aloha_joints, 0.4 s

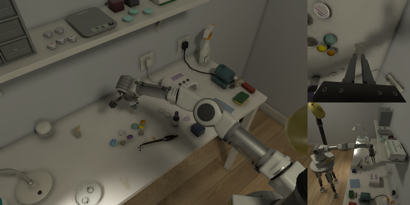R joints -45 78 45 34 111 -69 -51, 495 582 57, 41 2 -91, 73 60 34, 14. Torso joints 218. Camera -275 372 922, 68 10 -73, 14 -99 -1
[-0.790, 1.354, 0.788, 0.600, 1.938, -1.213, -0.885, 0.17, 0.218]

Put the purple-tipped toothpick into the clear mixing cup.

[-0.762, 1.307, 0.802, 0.664, 1.947, -1.216, -0.875, 0.17, 0.218]
